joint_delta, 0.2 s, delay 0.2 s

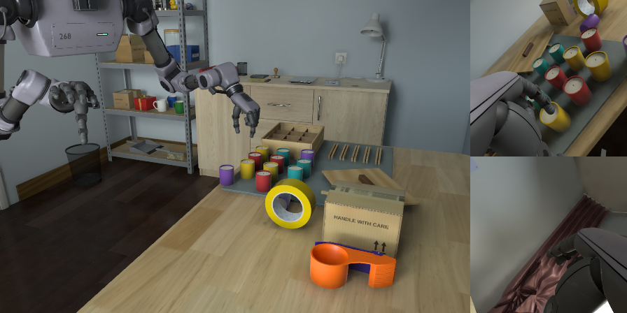R joints -17 9 140 146 36 -149, 475 -245 296, 80 -29 -53, 53 -7 84, 96, tips 15 -12 123, 26 105 124, 5 106 125, -16 106 122, -40 102 103. L joints -16 34 123 21 -66 19, 408 378 111, 0 -1 -100, -100 0 0, 35, tips 15 -12 124, 24 -81 126, 5 -44 74, -11 -40 66, -27 -38 59. Torso joints 459. Base. Camera 1226 -632 496, -61 71 -35, 76 65 -2

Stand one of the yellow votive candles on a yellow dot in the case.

R500501500501500501500 L553382466335426593501t500500500i500500500m500500500r500500500l500500499
